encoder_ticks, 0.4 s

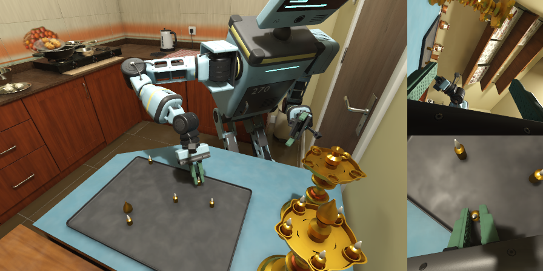R joints 115 107 -112 134 -124 47 37, 361 -458 31, 47 2 -88, 2 -100 -1, 14. L joints 9 10 -32 130 -103 25 -153, 348 -37 122, 53 -82 21, 2 26 96, 110. Torso joints 378. Base. Camera 858 -633 578, -77 31 -56, 38 93 -1
3359,3267,778,3570,633,2582,2472,14,2156,2162,1690,3531,872,2328,307,110,378,0,0,2048

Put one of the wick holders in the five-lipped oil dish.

3397,3291,810,3590,696,2637,2430,0,2156,2165,1688,3527,884,2323,296,110,380,0,0,2048
